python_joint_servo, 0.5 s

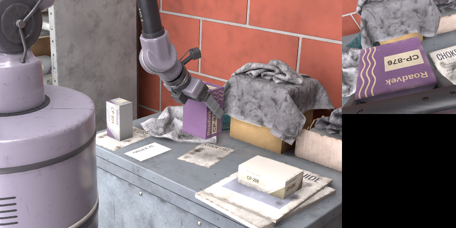R joints 41 58 106 15 -35 7, 487 -419 165, 51 -51 -69, -71 -70 0, 89. Torso joints 488. Camera -970 -306 666, 94 -1 -34, 0 -100 2
arm.servo_j([0.720, 1.012, 1.853, 0.265, -0.615, 0.118])
arm.gripper.move(0.089)
torso.move(0.488)

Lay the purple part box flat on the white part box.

arm.servo_j([0.782, 0.948, 1.841, 0.101, -0.432, -0.034])
arm.gripper.move(0.087)
